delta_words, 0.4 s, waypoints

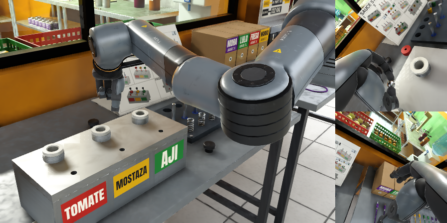R 348 76 1351, 0 100 -1, -49 1 87, 96, tips 17 -13 122, 29 106 123, 6 107 125, -18 107 121. L -125 362 780, 0 100 0, 26 0 -97, 4, tips 17 -30 108, 25 -58 109, 6 -44 71, -13 -40 64. Base. Camera 543, 1 43 90, 100 -3 0

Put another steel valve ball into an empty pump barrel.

R right 0r500500500 L left 33 up 7 near 47 ccw 2 close 2t501499500i500501499m500500500r500500500
